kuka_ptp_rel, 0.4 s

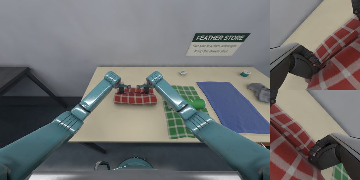R joints 47 8 -41 78 14 -82 38, 574 -87 845, -14 0 -99, 99 0 -14, 0, tips 19 42 123, 26 56 125, 5 55 124. L joints 47 10 -40 80 15 -82 37, 574 103 845, -14 0 -99, -99 0 14, 0, tips 13 -47 122, 24 -54 125, 3 -55 125. Torso joints 319. Base. Head 0 49. Camera 142 0 1372, 66 0 -75, 0 -100 0

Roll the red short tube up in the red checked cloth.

R: PTP_REL {A1 0.48, A2 -0.58, A3 0.05, A4 -1.92, A5 -0.26, A6 1.00, A7 0.09}
R: GRIP(11.6)
R: SET_thumb({thumb_x -4.2, thumb_y -35.2, thumb_z 14.3})
R: SET_index({index_x 1.3, index_y 21.9, index_z 9.5})
R: SET_middle({middle_x -1.3, middle_y 14.2, middle_z 5.6})
L: PTP_REL {A1 0.68, A2 -0.52, A3 0.06, A4 -2.09, A5 0.23, A6 0.95, A7 -0.53}
L: GRIP(9.2)
L: SET_thumb({thumb_x -3.5, thumb_y 36.6, thumb_z 14.1})
L: SET_index({index_x 1.8, index_y -24.3, index_z 9.0})
L: SET_middle({middle_x 0.1, middle_y -15.3, middle_z 5.3})
